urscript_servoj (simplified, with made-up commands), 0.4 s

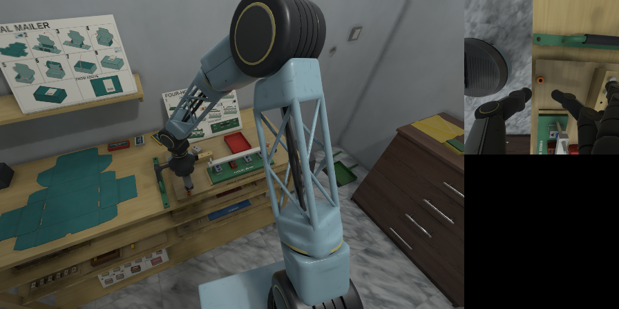R joints 0 31 29 117 -27 35 38, 600 233 911, 5 1 -100, 99 15 5, 37, tips 0 -31 176, 30 119 162, 0 29 178, -30 121 160. Torso joints 483. Camera 18 183 1636, 68 -18 -71, -25 -97 0
servoj([-0.0053, 0.5467, 0.4982, 2.0389, -0.4686, 0.6095, 0.6641])
rq_move(193)
set_thumb([0.000, -0.031, 0.176])
set_index([0.030, 0.119, 0.162])
set_middle([0.000, 0.029, 0.178])
set_ring([-0.030, 0.121, 0.160])
set_torso([0.483])

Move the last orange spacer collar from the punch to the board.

servoj([0.1549, 0.4594, 0.5793, 2.0160, -0.3850, 0.7214, 0.5031])
rq_move(194)
set_index([0.030, 0.125, 0.157])
set_ring([-0.030, 0.125, 0.157])
